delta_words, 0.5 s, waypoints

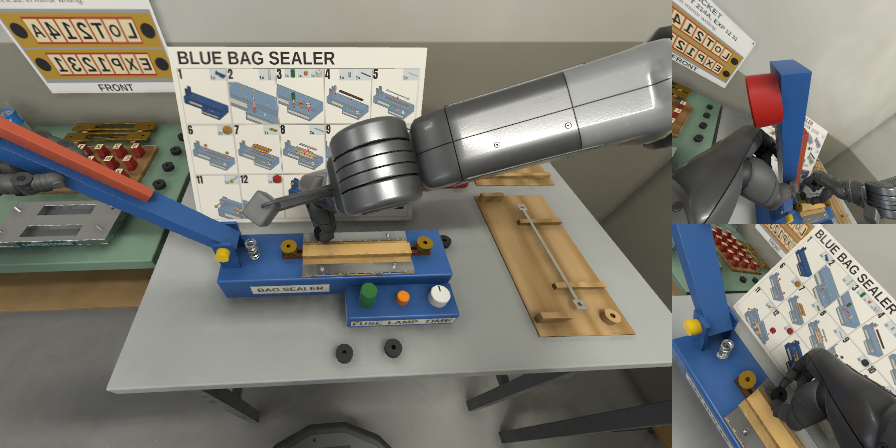R -19 359 286, 0 100 0, -41 0 91, 9, tips 16 30 124, 15 64 125, 6 45 63, -10 42 56, -22 42 51. L -291 203 246, 98 17 4, 4 0 -100, 16, tips 15 -25 124, 15 -66 126, 6 -45 62, -10 -43 55, -22 -41 51. Base. Head -4 40. Camera 446, 1 77 64, 100 -1 0

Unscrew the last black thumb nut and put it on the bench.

R right 0 ccw 28 tipleft 1 close 9t500509497i502489497r500500500l500500500 L right 0 close 15t502485497i502516496m500500500r500500500l500500500 B500500500
